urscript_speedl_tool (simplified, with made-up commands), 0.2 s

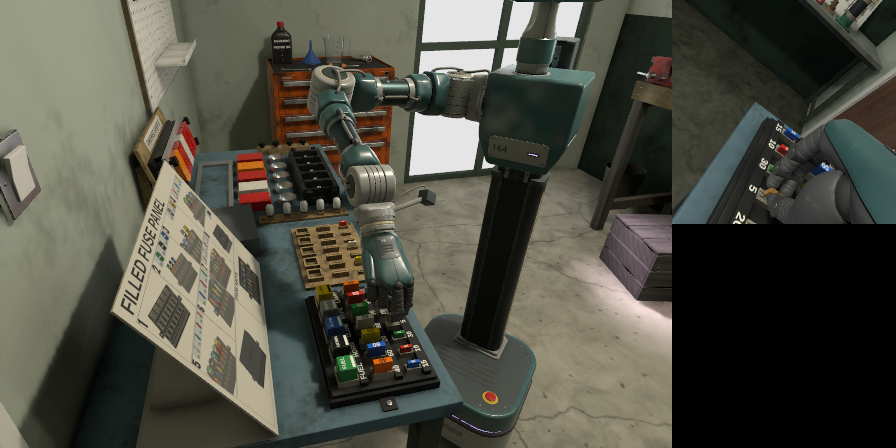R 99 495 545, 1 100 -7, 23 -7 -97, 1, tips 15 38 124, 23 54 125, 7 53 125, -10 43 56, -22 42 51. Camera 556, 0 51 86, 100 0 0

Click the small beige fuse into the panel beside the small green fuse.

speedl(in_tool([0.002, 0.006, 0.018, -0.02, -0.01, -0.22]), a=5)
rq_move(255)
set_thumb([0.001, 0.035, -0.015])
set_index([-0.005, -0.017, -0.006])
set_middle([-0.002, -0.017, -0.009])
set_ring([0.000, 0.000, 0.000])
set_little([0.000, 0.000, 0.000])
